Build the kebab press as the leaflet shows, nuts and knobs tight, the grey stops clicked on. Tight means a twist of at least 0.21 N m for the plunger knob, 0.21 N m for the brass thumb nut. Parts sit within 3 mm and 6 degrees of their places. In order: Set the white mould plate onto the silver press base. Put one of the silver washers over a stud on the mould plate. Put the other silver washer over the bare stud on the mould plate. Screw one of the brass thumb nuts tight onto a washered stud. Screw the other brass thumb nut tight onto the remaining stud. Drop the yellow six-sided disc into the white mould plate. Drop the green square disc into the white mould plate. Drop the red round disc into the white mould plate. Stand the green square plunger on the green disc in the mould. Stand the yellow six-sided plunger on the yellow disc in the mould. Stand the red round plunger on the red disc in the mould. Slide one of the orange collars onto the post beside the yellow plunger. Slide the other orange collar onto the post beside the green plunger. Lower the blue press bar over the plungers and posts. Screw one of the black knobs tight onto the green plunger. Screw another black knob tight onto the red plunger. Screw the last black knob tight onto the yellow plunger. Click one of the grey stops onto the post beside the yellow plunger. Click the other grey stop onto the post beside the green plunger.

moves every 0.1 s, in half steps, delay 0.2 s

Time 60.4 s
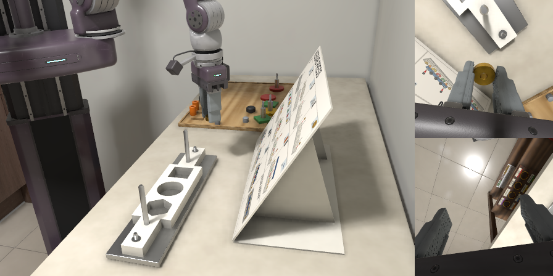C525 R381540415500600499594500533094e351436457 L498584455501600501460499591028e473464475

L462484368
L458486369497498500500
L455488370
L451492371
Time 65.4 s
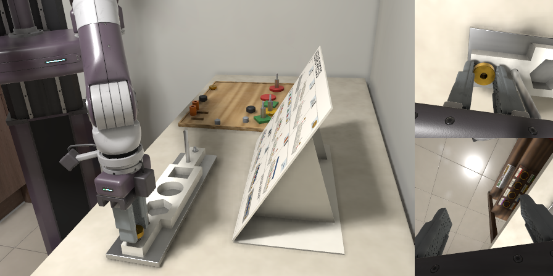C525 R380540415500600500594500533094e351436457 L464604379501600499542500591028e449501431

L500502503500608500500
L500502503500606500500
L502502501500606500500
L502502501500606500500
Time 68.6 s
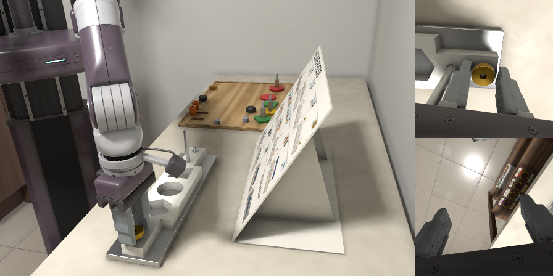C525 R380540415500600500594500533094e350436457 L464604379500600500470500405035e449502431

L499498502501386498500
L499498502500388500500
L499498504500388500500
L499498504500386500500
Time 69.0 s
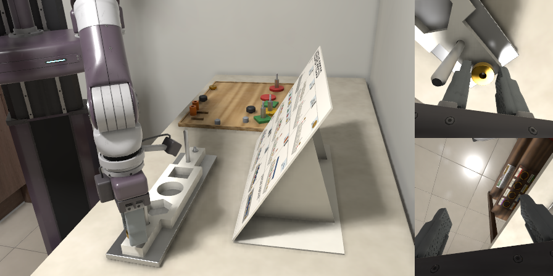C525 R380540415500600500594500533094e350436457 L464604379500600500550500413035e449503431

L499498502500386500500
L499496502500386500500
L499496502500388500500
L499498502501388498500
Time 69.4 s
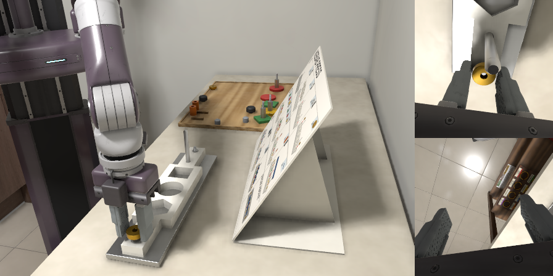C525 R380540415500600500594500533094e350436457 L464604379499600500597501477035e449502431

L500498503501388498500
L500498503498386499500
L499498502498386499500
L499498502500386500500
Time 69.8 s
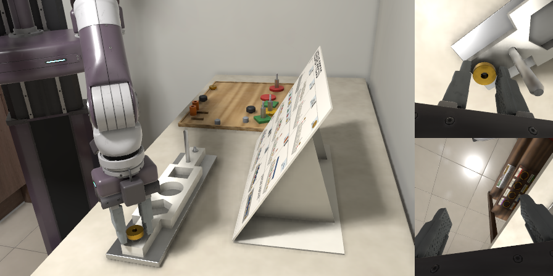C525 R380540415500600500594500533094e350436457 L464604379500600500583500556035e449502431

L499498502500388500500
L500498503500388500500
L500498503500388500500
L500496503500386500500
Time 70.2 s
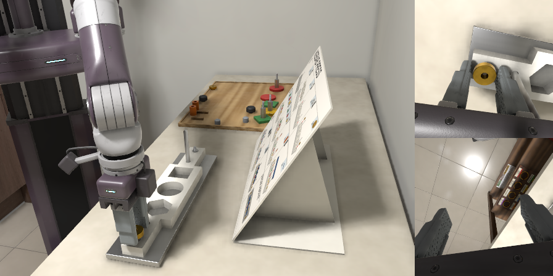C525 R380540415500600500594500533094e350436457 L464604379500600500516500599035e449502431

L499498502498386499500
L499498502500388497500
L499498502501388498500
L499496502500386500500
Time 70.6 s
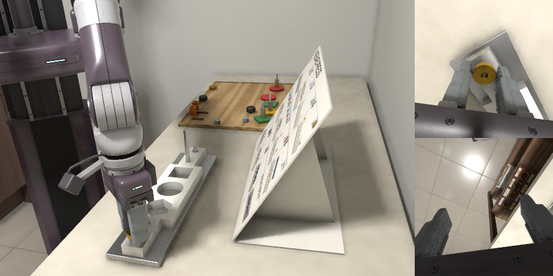C525 R380540415500600500594500533094e350436457 L464604379500600500438500578035e449502431

L500498503498394499500
L500498503500434500500
L499498502500474500500
L499498502
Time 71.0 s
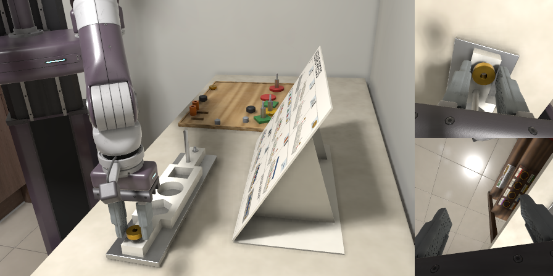C525 R380540415500600500594500533094e350436457 L464604379500600500400500510035e449502431

L499498502500500500465
hold
hold
hold
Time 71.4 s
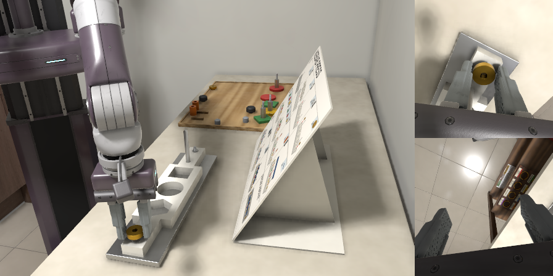C525 R380540415500600500594500533094e350436457 L464604379500600501400500498028e449502431

L499498502500508500500
L499498502500546500500
L499500502500588500500
L499500502499610502500
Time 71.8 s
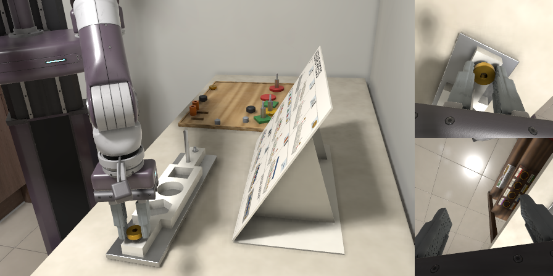C525 R380540415500600500594500533094e350436457 L464604379500600501400500504028e449502431

L499500502499612502500
L499500502500612500500
L499500502500614500500
L499500502499614502500
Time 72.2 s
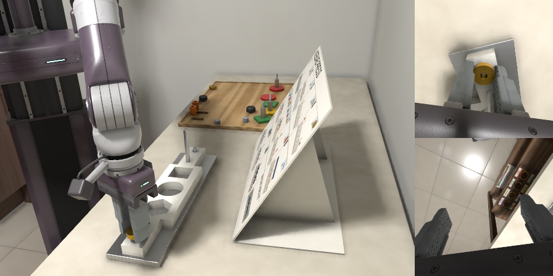C525 R380540415500600500594500533094e350436457 L464604379501600500431500573028e449502431

L499500502499612502500
L500500500500612500500
L500500500500614500500
L500500500500614500500
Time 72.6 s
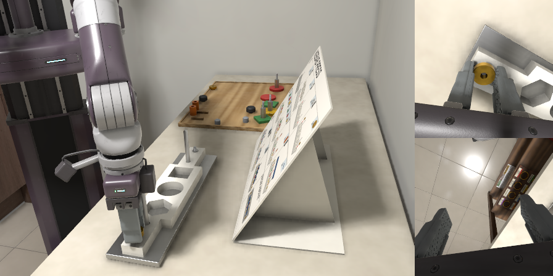C525 R380540415500600500594500533094e350436457 L464604379500600499506501600028e449502431

L500500500500614500500
L500500500502614501500
L500500500502612501500
L500500500500612500500
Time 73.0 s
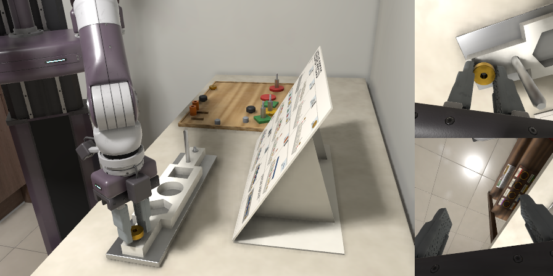C525 R380540415500600500594500533094e351436457 L464604379500600499578500563028e449502431

L499500502499614502500
L499500502499614502500
L499500502499612502500
L499500502499612502500
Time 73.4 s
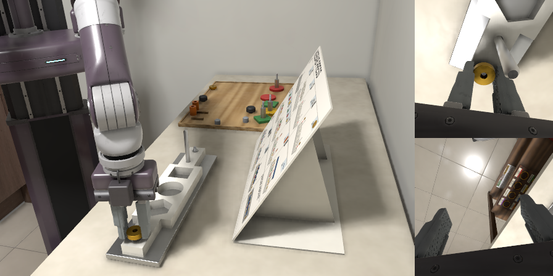C525 R380540415500600500594500533094e351436457 L464604379500600500599500485028e449502431

L499500502499614502500
L499500502499614502500
L499500502500612500500
L499500502500612500500
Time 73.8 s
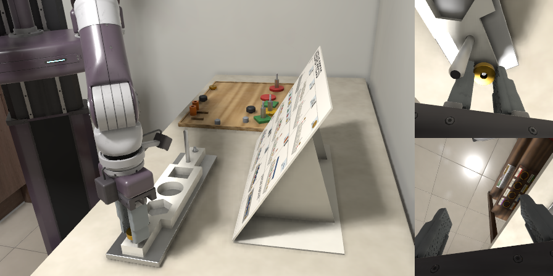C525 R380540415500600500594500533094e350436457 L464604379500600500557500418028e449502431

L499500502502614501500
L499500502502614501500
L499500502500612500500
L499500502500614500500
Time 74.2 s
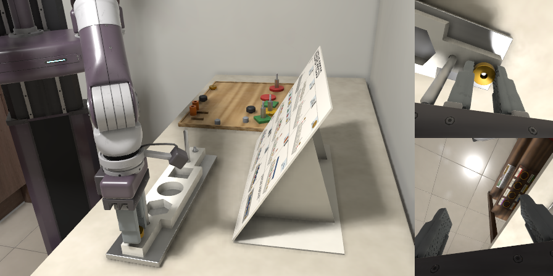C525 R380540415500600500594500533094e350436457 L464604379500600500478500402028e449502431

L499500502500606500500
L499500502500568500500
hold
hold
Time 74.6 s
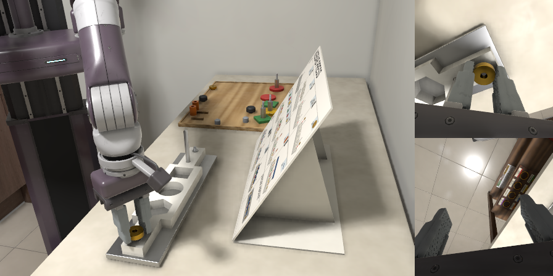C525 R380540415500600500594500533094e350436457 L464604379501600500417501445028e449502431

L499500502500500500500
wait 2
L499500502500498500510
L499500502500498500507
hold
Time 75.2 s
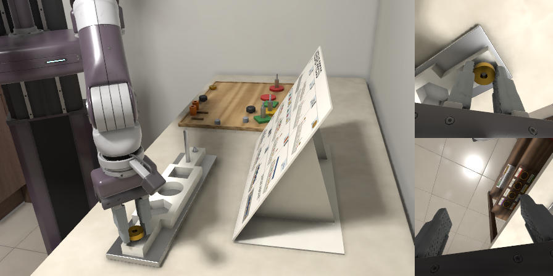C525 R380540415500600500594500533094e350436457 L464604379501600500414501449028e449502431

hold
L500496503500492500500
L500496503500454500500
L500498503500414500500
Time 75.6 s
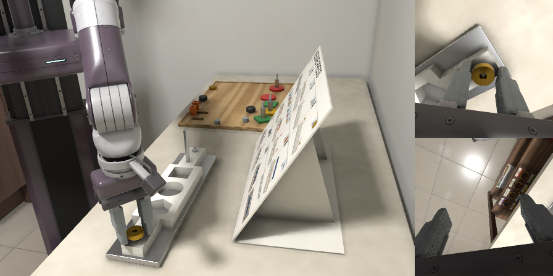C525 R380540415500600500594500533094e350436457 L464605379500600500414501448035e449503431

L499498502500392500500
L499498502500388500500
L499498502500386500500
L499498502500386500500
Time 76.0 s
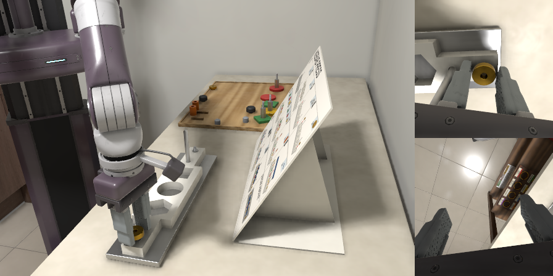C525 R380540415500600500594500533094e350436457 L464604379500600501460500408035e449503431

L499498502501388498500
L499498502501388498500
L499498502498386499500
L499498502498386499500
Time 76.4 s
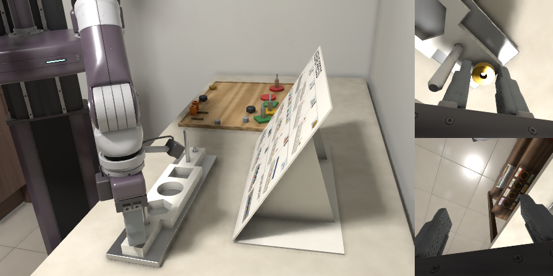C525 R380540415500600500594500533094e350436457 L464604379499600501540501408035e449503431

L500498503500388500500
L500498503500388500500
L499498502500386500500
L499498502500386500500
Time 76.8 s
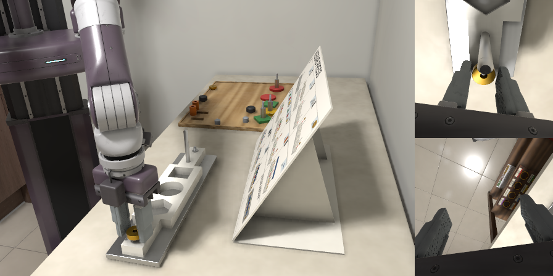C525 R380540415500600500594500533094e350436457 L464604379500600500594500467035e449502431

L499498502500386500500
L500498503500388500500
L499496502500388500500
L499496502500386500500
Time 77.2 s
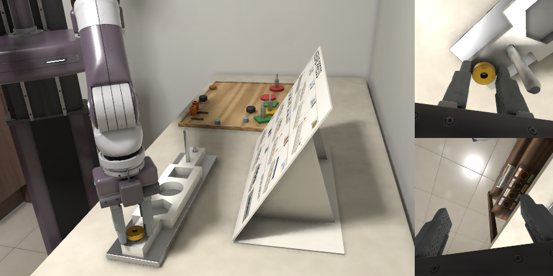C525 R380540415500600500594500533094e350436457 L464604379500600499588500547035e449502431

L499498502500386500500
L500498503500388500500
L500498503500388500500
L499498502500388500500
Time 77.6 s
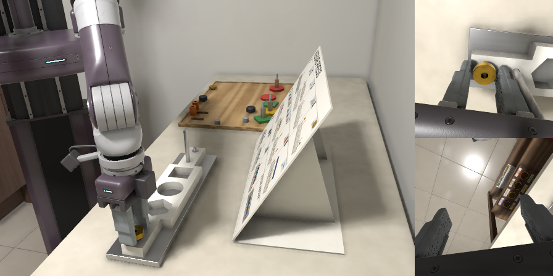C525 R380540415500600500594500533094e350436457 L464604379500600500526500597035e449502431

L499498502501386498500
L499498502501386498500
L499498502498386499500
L500498503498388499500
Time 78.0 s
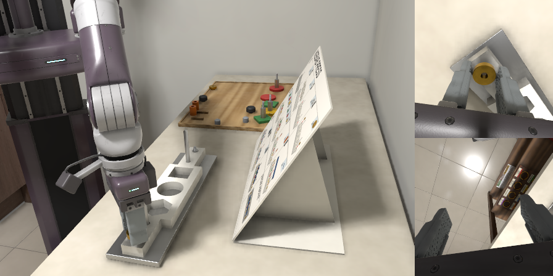C525 R380540415500600500594500533094e350436457 L464604379500600501446500584035e449502431

L500498503498388499500
L499498502500394500500
L499498502500432500500
hold
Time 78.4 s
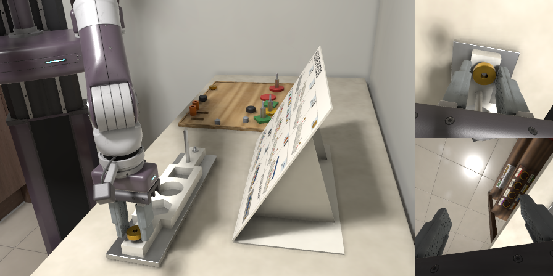C525 R380540415500600500594500533094e350436457 L464604379500600500402500519035e449502431

hold
L499498502500500500465
hold
hold
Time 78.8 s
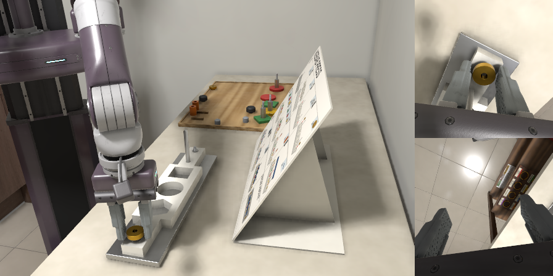C525 R380540415500600500594500533094e350436457 L464604379500600500400500499034e449502431

hold
L500498503500508500500
L500498503500546500500
L500500503500588500500
L500500503500608500500
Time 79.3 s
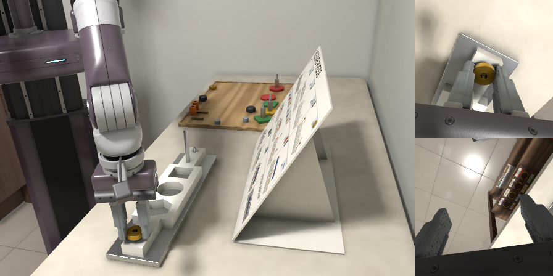C525 R380540415500600500594500533094e350436457 L464604379500600500400500500028e449502431

L500500503500612500500
L500500503500614500500
L500500503500614500500
L500500503500614500500
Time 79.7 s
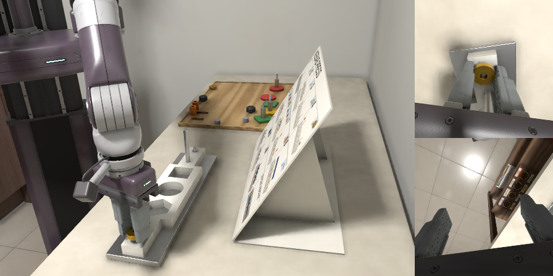C525 R380540415500600500594500533094e350436457 L464604379501600500424500565028e449502431

L500500503500612500500
L500500500502612501500
L500500500502612501500
L500500500499614502500
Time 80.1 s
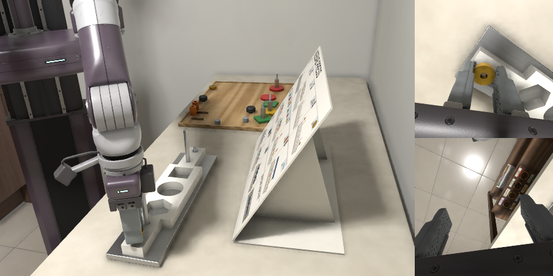C525 R380540415500600500594500533094e350436457 L464604379501600499497501600028e449502431

L500500500500614500500
L500500500500614500500
L500500500499614502500
L500500500500612500500
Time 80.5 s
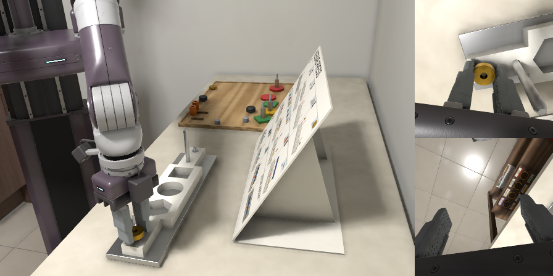C525 R380540415500600500594500533094e351436457 L464604379500600500571500571028e449502431

L500500500500612500500
L500500500499614502500
L500500500499614502500
L499500502500614500500
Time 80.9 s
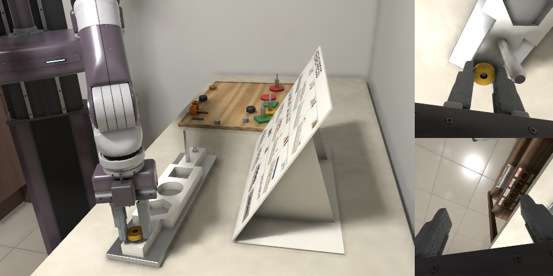C525 R380540415500600500594500533094e351436457 L464604379500600500600500496028e449502431

L499500502500612500500
L499500502502612501500
L499500502502614501500
L499500502500614500500
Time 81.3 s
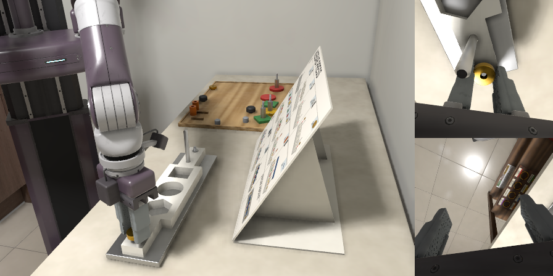C525 R380540415500600500594500533094e351436457 L464604379500600500565500424028e449502431

L499500502499614502500
L499500502500612503500
L499500502500612500500
L499500502500614500500
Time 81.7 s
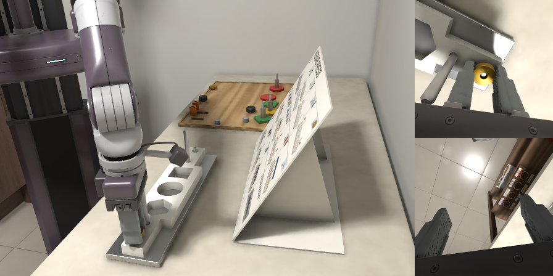C525 R380540415500600500594500533094e350436457 L464605379500600500488500401028e449502431

L499500502500606500500
L499500502500568500500
hold
hold
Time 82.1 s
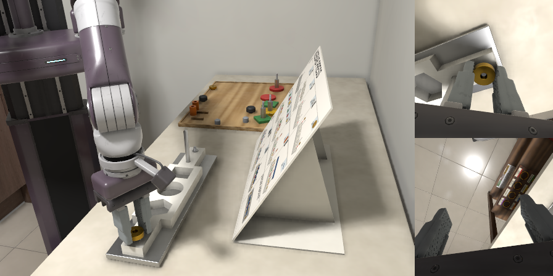C525 R380540415500600500594500533094e350436457 L464605379500600500421500439028e449503431

L499500502500500500500
hold
L499500502500500500510
L499500502500500500507
L499498502500492500500
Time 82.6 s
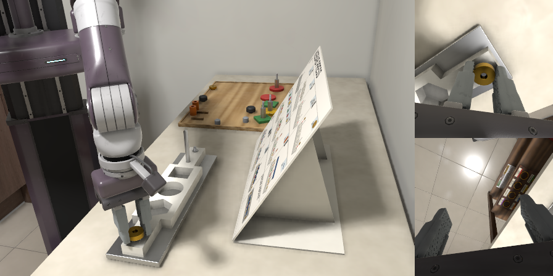C525 R380540415500600500594500533094e350436457 L464605379500600500414500449028e449503431

L500496503500454500500
L500496503500412500500
L499498502500390500500
L499498502500386500500
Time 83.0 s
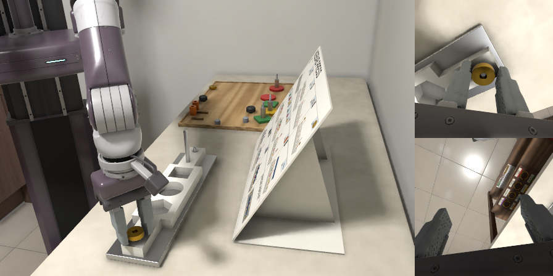C525 R380540415500600500594500533094e350436457 L464605379500600501421500439035e449503431

L499498502500386500500
L499498502500386497500
L499498502501388498500
L499498502500388500500
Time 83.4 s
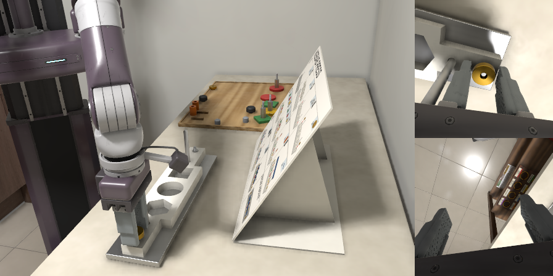C525 R380540415500600500594500533094e350436457 L464605379499600500490500400035e449503431

L500498503500386500500
L500498503500386500500
L499498502500388500500
L499498502501388498500
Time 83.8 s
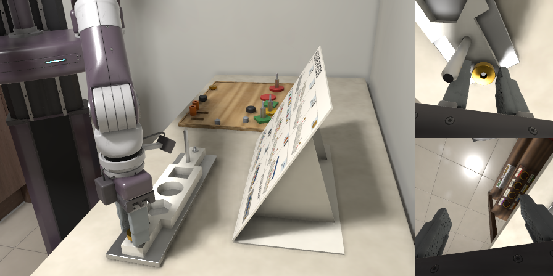C525 R380540415500600500594500533094e350436457 L464605379499600500566500425035e449503431

L499498502501388498500
L499498502500386500500
L499498502500386500500
L500498503500386500500
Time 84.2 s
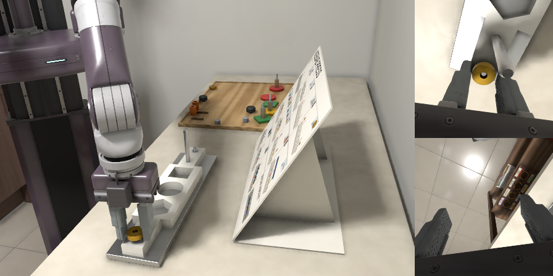C525 R380540415500600500594500533094e350436457 L464605379500600500600500497035e449503431

L500498503498388499500
L499496502498388499500
L499496502500388500500
L499498502500386500500
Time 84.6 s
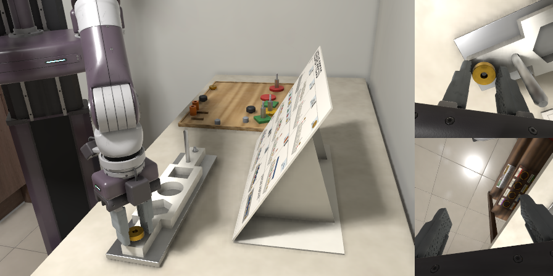C525 R380540415500600500594500533094e350436457 L464605379500600499570500571035e449502431

L500498503500386500500
L499498502500388500500
L499498502500388500500
L499498502501386498500
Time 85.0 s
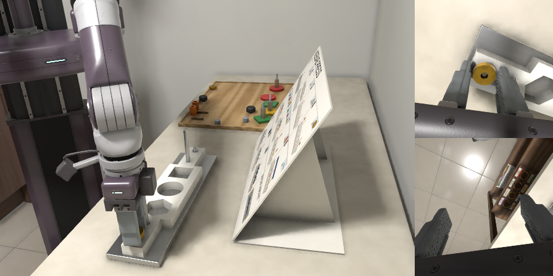C525 R380540415500600500594500533094e350436457 L464605379500600500495500600035e449502431

L500498503501386498500
L500498503498388499500
L500498503498388499500
L499498502500394500500
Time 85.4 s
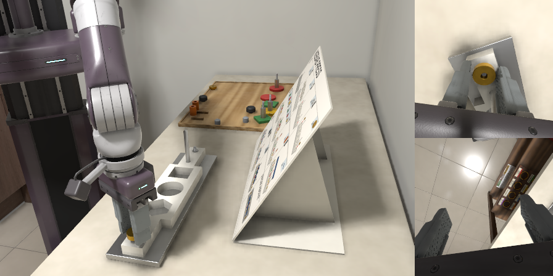C525 R380540415500600500594500533094e350436457 L464605379500600501423500564035e449503431

L499498502500432500500
L499498502500474500500
hold
L499498502500500500465
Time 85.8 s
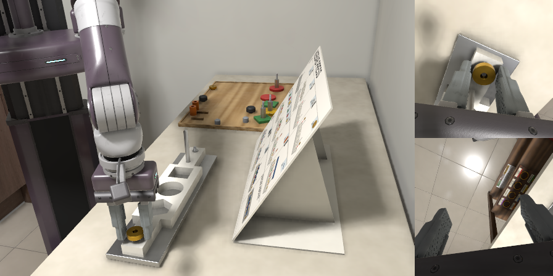C525 R380540415500600500594500533094e350436457 L464605379500600500400500500035e449503431

hold
hold
hold
L500498503498508499500
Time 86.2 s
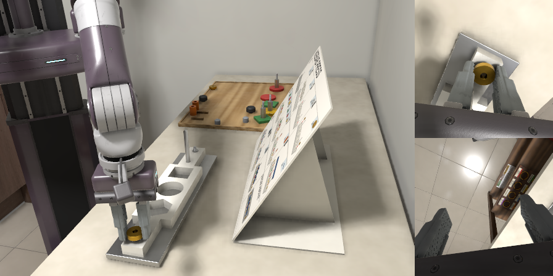C525 R380540415500600500594500533094e350436457 L464605379500600500400500498028e449503431

L500498503500546500500
L500500503500588500500
L499500502500610500500
L499500502500612500500
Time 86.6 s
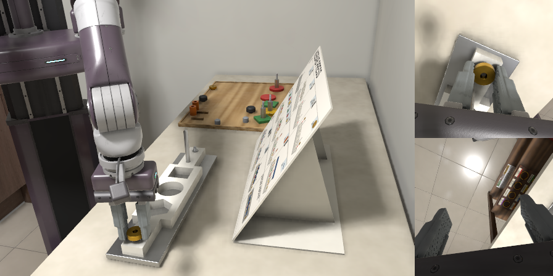C525 R380540415500600500594500533094e350436457 L464605379500600500401500511028e449502431

L500500503500612500500
L500500503500614500500
L500500503499614502500
L500500503499612502500
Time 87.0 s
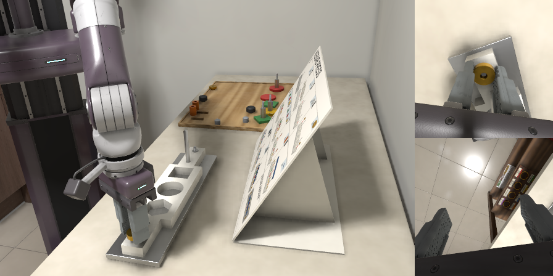C525 R380540415500600500594500533094e350436457 L464605379501600500439500579028e449502431

L500500500500612500500
L500500500500612500500
L500500500500614500500
L500500500500614500500
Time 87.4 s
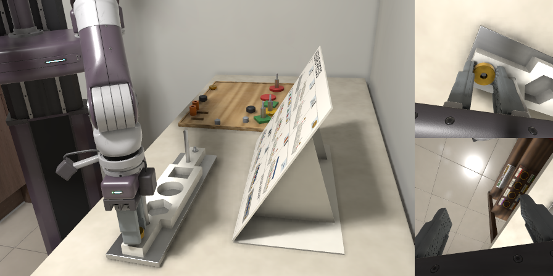C525 R380540415500600500594500533094e350436457 L464605379500600499517501599028e449502431

L500500500500614500500
L500500500500612500500
L500500500500612500500
L500500500500612500500
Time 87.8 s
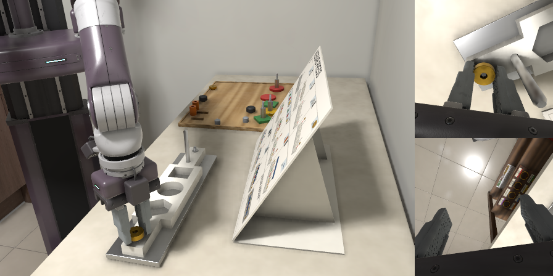C525 R380540415500600500594500533094e351436457 L464605379500600499584500554028e449502431

L500500500500614500500
L499500502502614501500
L499500502502614501500
L499500502499614502500
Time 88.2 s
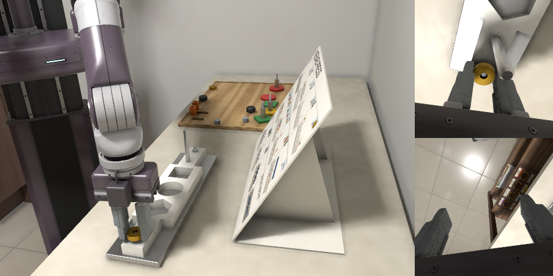C525 R380540415500600500594500533094e351436457 L464605379500600500597500476028e449502431

L499500502499612502500
L499500502500612500500
L499500502500614500500
L499500502500614500500
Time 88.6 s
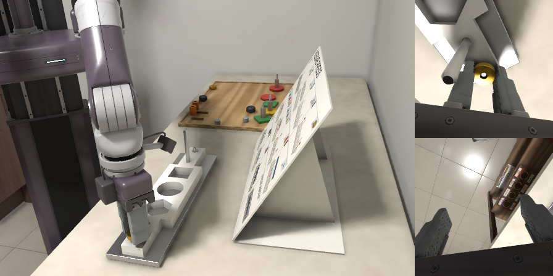C525 R380540415500600500594500533094e351436457 L464605379500600500548500412028e449502431

L499500502502612501500
L499500502502612501500
L499500502500614500500
L499500502500608500500
